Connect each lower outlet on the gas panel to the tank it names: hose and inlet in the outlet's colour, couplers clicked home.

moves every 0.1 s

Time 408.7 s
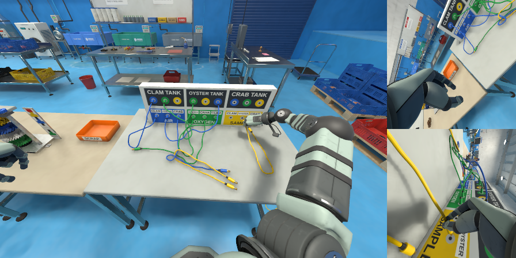C542 R577621398493579561400491501000t511532605i513548607m505538553r492537547e590557313 L390571290479598499505500400011t512477604i513445605m505463563r492466555e400522197 E473541

hold
hold
R499498498
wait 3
R500500501
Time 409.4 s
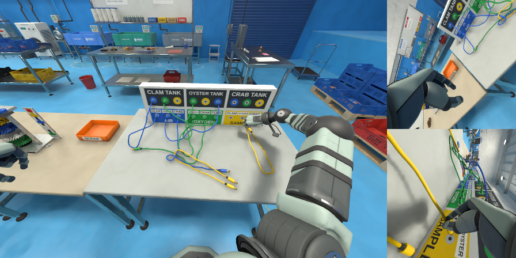C542 R577621398493579562400491501000t511532605i513548607m505538553r492537547e589557313 L390571290479598499505500400011t512477604i513445605m505463563r492466555e400523197 E473541

R500501503
R501502505
R501501507
R501500507
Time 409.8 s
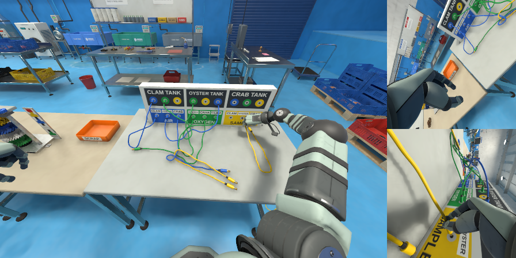C542 R577622401493579561400491501000t511532605i513548607m505538553r492537547e590561314 L390571290479598499505500400011t512477604i513445605m505463563r492466555e400522197 E473541

R500499505
R500498504
R499498503501501500500
R497496503501503500500
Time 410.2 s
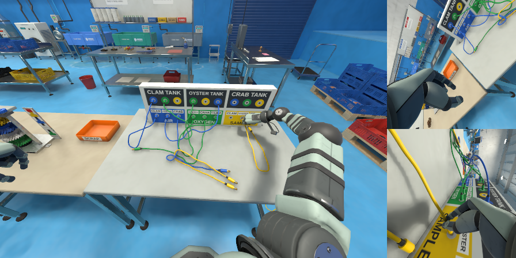C542 R577622403494578562400491502000t511532605i513548607m505538553r492537547e589564315 L390571290479598499505500400011t512477604i513445605m505463563r492466555e400522197 E473541

R496494502500504500500
R497493502500503500500t502516494i503484494
R497495502501503500500t502519493i503482493
Rt503521492i504480491
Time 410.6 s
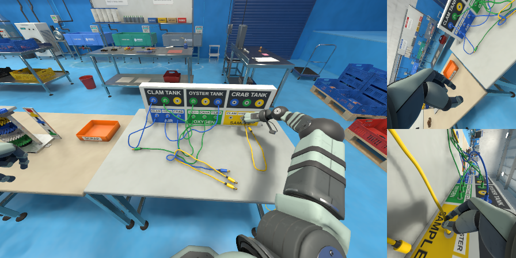C542 R576620404497578562401491507000t513532605i517547607m505538553r492537547e588560315 L390571290479598499505500400011t512477604i513445605m505463563r492466555e400523197 E473541

Rt502523491i502478490
Rt502525489i501476488
Rt503527488i504474487
hold
hold
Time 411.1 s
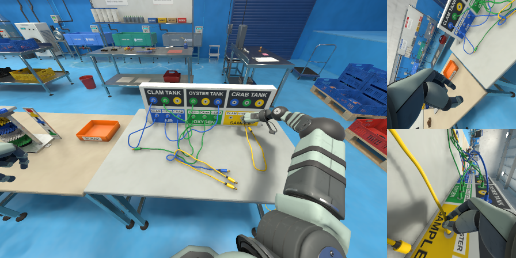C542 R576620404497578562401491507000t512532605i514547606m505538553r492537547e588560315 L390571290479598499505500400011t512477604i513445605m505463563r492466555e400523197 E473541

R499498501502500500500
R499498502504500499500
R499498503506500499500
R498497504507500500500
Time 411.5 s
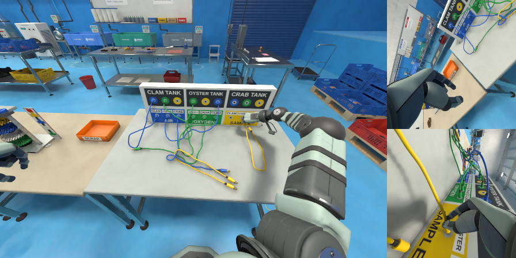C542 R576620405497576565401491506000t512532605i514547606m505538553r492537547e588559315 L390571290479598499505500400011t512477604i513445605m505463563r492466555e400522197 E473541

R498498504506500500500
R499498504505500500500
R499498505
R499498506
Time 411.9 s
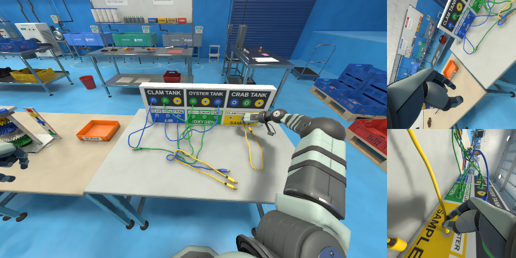C541 R576620406497572569401491506000t513532605i514547606m505538553r492537547e588560316 L390571290479598499505500400011t512477604i513445605m505463563r492466555e400523198 E473541

R499498506
R500498505502501500500
hold
hold
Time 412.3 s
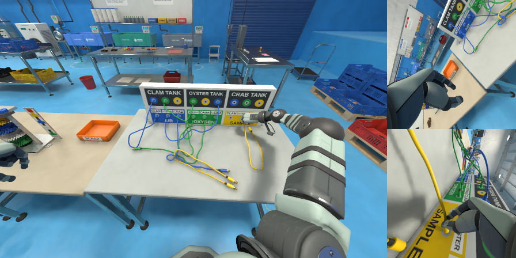C541 R576620407498572570401491506000t514532605i514547606m505538553r492537547e588560316 L390571290479598499505500400011t512477604i513445605m505463563r492466555e400523198 E473541

R500498506t502530485i505471484
R500498508501500500500t503533483i506468482
R500498509t503534482i506467481
R500498510
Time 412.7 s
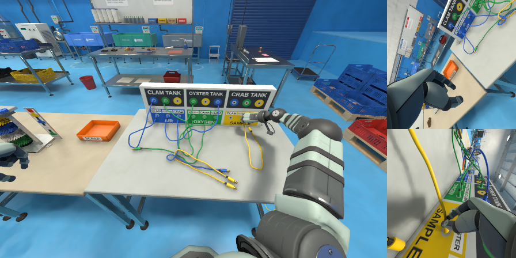C541 R576620408497572570401491506000t515532605i514547606m505538553r492537547e588561317 L390571290479598499505500400011t512477604i513445605m505463563r492466555e400523198 E473541

R500499510
R500499509
hold
hold
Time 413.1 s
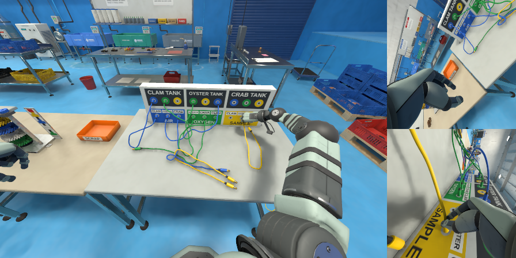C541 R576620409497572569401491506000t516532605i514547606m505538553r492537547e588563318 L390571290479598499505500400011t512477604i513445605m505463563r492466555e400523199 E473541

hold
R499499504t501531484i505471483r500499500
R499499499t499516493i502485493m500499504r500498503
R499499499t497498498i499502498m500498507r500499505
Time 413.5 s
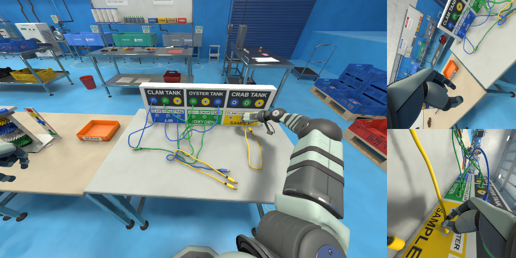C542 R576620407498571570401491506000t514531605i513547606m505537555r492535549e588561316 L390571290479598499505500400011t512477604i513445605m505463563r492466555e400522198 E473541

Rt498492499i499509499m500499505r500498507
Rt498492499i499510500m500500503
R499497499t498492499i499510500m500500502r500499504
R500495498t499496500i500504500m500500502
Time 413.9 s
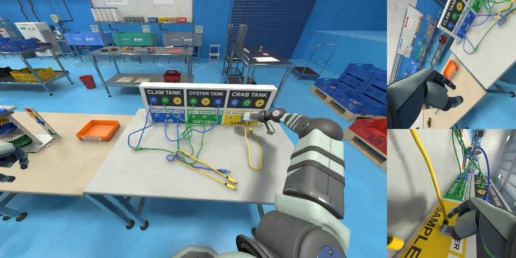C542 R576619407498571570401491506012t513522604i513557605m505536560r492533555e588560315 L390571290479598499505500400011t512477604i513445605m505463563r492466555e400522197 E473541

R499492498500501500500t500499500i500500501m500500502
R498485496500504500500t500501500i500498500m500500502
R496478494500507500500t500502500i500498500
R493470489499512500500
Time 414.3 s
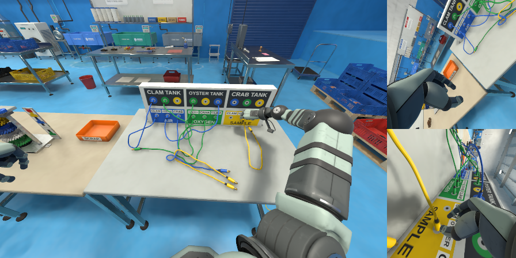C542 R575613406503571570401490513011t513523604i513556605m505536562r492534556e586552314 L390571290479598499505500400011t512477604i513445605m505463563r492466555e400522197 E473541

R491466483498517499500
R488463476498522499500e473436474
R486463471498525500500
R484466467497526501500e455444468
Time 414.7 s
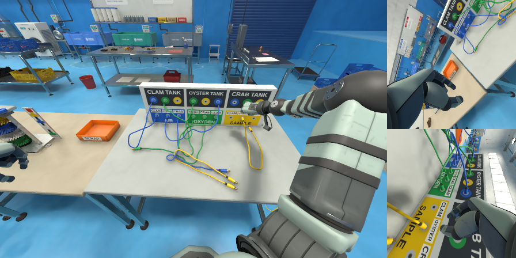C542 R571598396524573564411491544010t513523604i513556605m505536562r492534556e576526303 L390571290479598499505500400011t512477604i513445605m505463563r492466555e400522197 E473541

R482468465497526501500e437451471
R480471464497526501500e432460469
R479477464497526501500e437471466
R479487463497526501500
